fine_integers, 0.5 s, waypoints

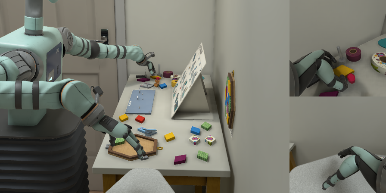R 421 -461 204, 23 35 -91, 85 -53 0, 81, tips 13 -10 103, 18 89 104, 3 90 105. L 416 813 24, 48 0 -88, 0 -100 0, 28, tips 13 -11 91, 13 -67 92, 5 -36 62. Base. Camera 562 -1456 705, -9 94 -34, 100 8 -2
42091,-46118,20362,-25213,-13953,-5570,8060,1262,-1034,10330,1783,8898,10428,339,8962,10528,41638,81252,2369,30405,-52,7795,2818,1321,-1113,9096,1290,-6740,9178,491,-3642,6195,0,0,0

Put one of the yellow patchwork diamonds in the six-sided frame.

42125,-46105,20356,-25201,-13943,-5570,8060,1258,-1031,10331,1785,8896,10429,337,8960,10529,42008,81087,594,30410,-56,7774,2837,1335,-1118,9098,1273,-6751,9179,492,-3686,6171,5,11,3
